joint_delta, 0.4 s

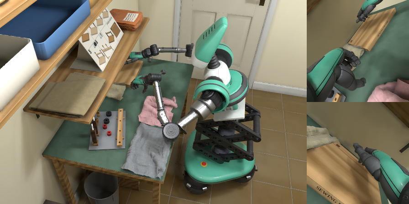R joints 78 45 -50 104 33 -57 40, 717 -147 70, 43 10 -90, 88 19 44, 0, tips 65 96 80, 23 80 105, 4 84 111, -13 78 106, -32 69 91. L joints 76 49 -40 125 57 -79 28, 560 104 94, 16 -8 -98, -85 50 -18, 42, tips 15 -18 124, 21 -75 126, 4 -75 125, -13 -75 122, -27 -78 109. Torso joints 80. Base. Camera 133 1469 1286, 18 -72 -67, -97 -25 0

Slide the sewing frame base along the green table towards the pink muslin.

R546426480343565546393500t500500500i500500500m500500500r500500500l500500500 L499500500500500501500500t501501500i500501500m500500500r500500500l500500500 B500500500
